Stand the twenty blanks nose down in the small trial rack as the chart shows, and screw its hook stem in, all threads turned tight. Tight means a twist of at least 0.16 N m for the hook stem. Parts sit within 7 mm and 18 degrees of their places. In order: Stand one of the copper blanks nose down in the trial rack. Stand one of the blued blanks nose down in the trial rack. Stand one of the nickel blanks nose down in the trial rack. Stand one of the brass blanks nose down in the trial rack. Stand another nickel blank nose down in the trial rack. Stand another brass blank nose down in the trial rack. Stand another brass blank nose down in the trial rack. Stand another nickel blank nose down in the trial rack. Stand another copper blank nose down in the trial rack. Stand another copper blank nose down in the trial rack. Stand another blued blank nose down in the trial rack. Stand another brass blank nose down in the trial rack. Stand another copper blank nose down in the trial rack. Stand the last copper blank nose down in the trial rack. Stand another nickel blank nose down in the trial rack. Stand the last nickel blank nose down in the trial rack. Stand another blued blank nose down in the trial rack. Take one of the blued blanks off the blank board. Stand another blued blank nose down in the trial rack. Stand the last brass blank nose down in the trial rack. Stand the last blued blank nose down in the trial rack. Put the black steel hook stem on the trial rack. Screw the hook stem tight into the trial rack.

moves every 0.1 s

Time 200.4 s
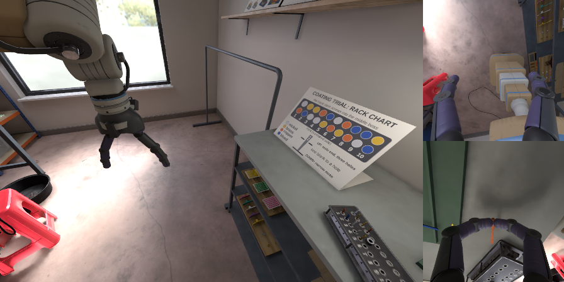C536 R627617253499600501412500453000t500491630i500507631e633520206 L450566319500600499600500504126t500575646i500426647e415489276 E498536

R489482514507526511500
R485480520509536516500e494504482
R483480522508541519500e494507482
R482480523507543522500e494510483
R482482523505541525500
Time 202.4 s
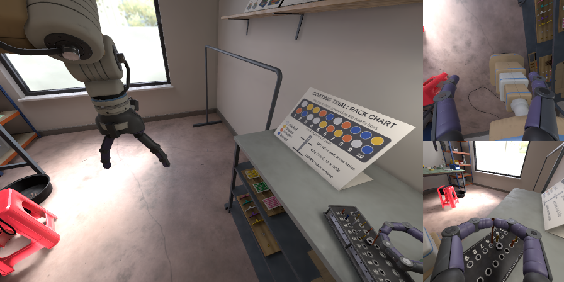C536 R598597293432521570572499570000t500491630i500507631e626559191 L450567319500600500600500504126t500575646i500426647e414489276 E498536

R497503500
R498501499
hold
hold
R499501500
R499505501499500499500
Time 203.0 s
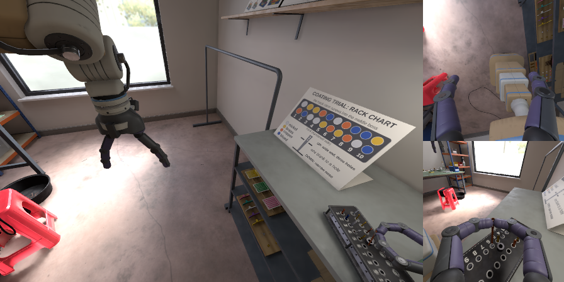C536 R597598293432521571572500569000t500491630i500507631e626560191 L450567319500600499600500504126t500575646i500426647e414489276 E498536

R499507502
R499508501499500499500
R499508499
R499507498
R500505497
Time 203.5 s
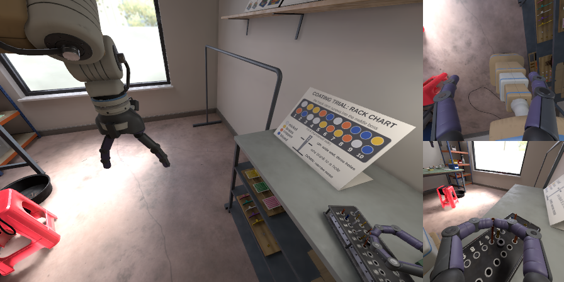C536 R597603294433523570572500569000t500491630i500507631e626561193 L450567319500600499600500504126t500575646i500426647e414489276 E498536

R501505496
R503505495
R504505494
R503507494
R501509496
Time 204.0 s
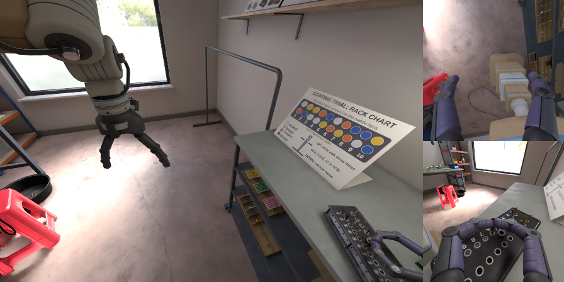C536 R599607292433523570572500569000t500491630i500507631e626561193 L450567319500600499600500504126t500575646i500426647e414489276 E498536

R500508499
R499505500
hold
R499500499
hold
